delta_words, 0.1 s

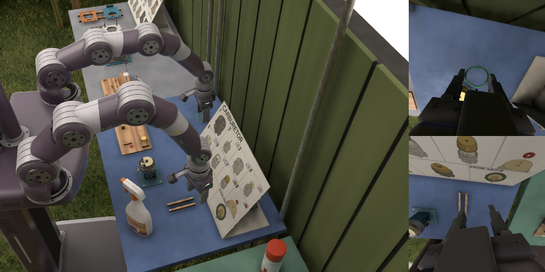R 13 1166 785, -1 100 0, 59 0 -81, 54. L 33 1240 1227, 1 100 0, 31 0 -95, 55. Base. Camera 1292, 2 75 67, 100 -3 0

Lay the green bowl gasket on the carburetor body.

R right 0 tipaway 0 L left 22 up 25 near 30 tipaway 0 close 1 B500500500
